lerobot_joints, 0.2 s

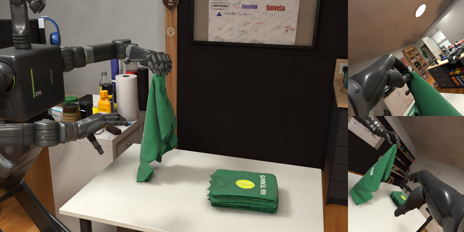R joints 46 75 -57 116 -25 17 100, 452 -184 1062, 41 58 -71, 41 58 71, 96, tips 15 -12 123, 21 106 124, 4 106 125, -13 107 122, -28 104 102. L joints 95 67 -93 113 17 8 75, 502 129 1203, 49 -66 -57, -34 46 -82, 0, tips 16 -45 122, 21 -59 126, 4 -57 125, -12 -52 122, -27 -55 109. Torso joints 337. Base. Camera 1019 -1234 1531, -30 90 -32, 95 32 0
{"right_j1.pos": 46.4, "right_j2.pos": 75.3, "right_j3.pos": -57.0, "right_j4.pos": 116.0, "right_j5.pos": -25.5, "right_j6.pos": 16.7, "right_j7.pos": 99.9, "right_grip.pos": 100, "right_thumb_x.pos": 15.0, "right_thumb_y.pos": -12.1, "right_thumb_z.pos": 123.1, "right_index_x.pos": 21.1, "right_index_y.pos": 105.7, "right_index_z.pos": 124.2, "right_middle_x.pos": 4.0, "right_middle_y.pos": 106.4, "right_middle_z.pos": 125.3, "right_ring_x.pos": -12.5, "right_ring_y.pos": 106.7, "right_ring_z.pos": 121.6, "right_little_x.pos": -28.1, "right_little_y.pos": 104.4, "right_little_z.pos": 102.2, "left_j1.pos": 94.9, "left_j2.pos": 67.3, "left_j3.pos": -92.9, "left_j4.pos": 113.1, "left_j5.pos": 17.3, "left_j6.pos": 8.3, "left_j7.pos": 74.9, "left_grip.pos": 0, "left_thumb_x.pos": 16.1, "left_thumb_y.pos": -45.0, "left_thumb_z.pos": 121.7, "left_index_x.pos": 21.0, "left_index_y.pos": -59.5, "left_index_z.pos": 125.6, "left_middle_x.pos": 4.3, "left_middle_y.pos": -56.9, "left_middle_z.pos": 124.7, "left_ring_x.pos": -12.2, "left_ring_y.pos": -52.3, "left_ring_z.pos": 121.6, "left_little_x.pos": -27.1, "left_little_y.pos": -54.8, "left_little_z.pos": 109.1, "t1.pos": 336.7, "forward.pos": 0.0, "left.pos": 0.0, "turn_left.pos": 0.0}

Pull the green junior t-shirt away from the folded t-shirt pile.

{"right_j1.pos": 46.5, "right_j2.pos": 75.3, "right_j3.pos": -57.0, "right_j4.pos": 116.1, "right_j5.pos": -25.5, "right_j6.pos": 16.7, "right_j7.pos": 99.9, "right_grip.pos": 100, "right_thumb_x.pos": 14.9, "right_thumb_y.pos": -12.0, "right_thumb_z.pos": 123.1, "right_index_x.pos": 21.1, "right_index_y.pos": 105.6, "right_index_z.pos": 124.3, "right_middle_x.pos": 3.9, "right_middle_y.pos": 106.3, "right_middle_z.pos": 125.3, "right_ring_x.pos": -12.6, "right_ring_y.pos": 106.7, "right_ring_z.pos": 121.6, "right_little_x.pos": -28.2, "right_little_y.pos": 104.3, "right_little_z.pos": 102.2, "left_j1.pos": 100.9, "left_j2.pos": 67.7, "left_j3.pos": -94.5, "left_j4.pos": 115.0, "left_j5.pos": 18.0, "left_j6.pos": 4.6, "left_j7.pos": 77.9, "left_grip.pos": 0, "left_thumb_x.pos": 18.2, "left_thumb_y.pos": -66.9, "left_thumb_z.pos": 110.5, "left_index_x.pos": 20.0, "left_index_y.pos": -42.5, "left_index_z.pos": 119.1, "left_middle_x.pos": 4.6, "left_middle_y.pos": -49.9, "left_middle_z.pos": 121.6, "left_ring_x.pos": -12.2, "left_ring_y.pos": -52.2, "left_ring_z.pos": 121.7, "left_little_x.pos": -27.0, "left_little_y.pos": -54.8, "left_little_z.pos": 109.1, "t1.pos": 336.7, "forward.pos": -0.1, "left.pos": 0.1, "turn_left.pos": 0.0}
